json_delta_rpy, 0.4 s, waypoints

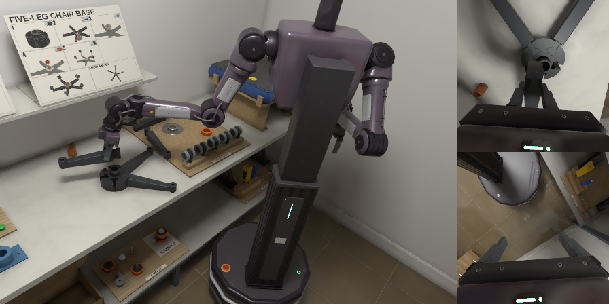R 238 -244 109, 0 0 -100, 96 26 0, 110. L -28 732 128, -9 22 -97, -93 -37 1, 33. Base. Camera -1095 384 961, 81 -9 -58, -2 -99 13

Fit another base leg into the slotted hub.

{"left": {"position": {"x": -58.3, "y": 44.6, "z": -41.6}, "rotation": {"roll": 1.2, "pitch": 0.4, "yaw": 7.9}, "grip": 0.00}}
